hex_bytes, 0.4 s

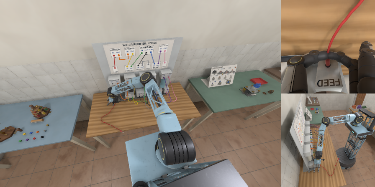R -339 1044 722, -6 98 20, -100 -5 -8, 0, tips 0 -12 157, 30 103 173, 0 7 159, -30 106 171. Base. Head -16 50. Camera 1895, 0 77 64, 100 0 0

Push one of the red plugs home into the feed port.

74081B823800800800FFA8008008008008008008008008008007B1826800800800800800
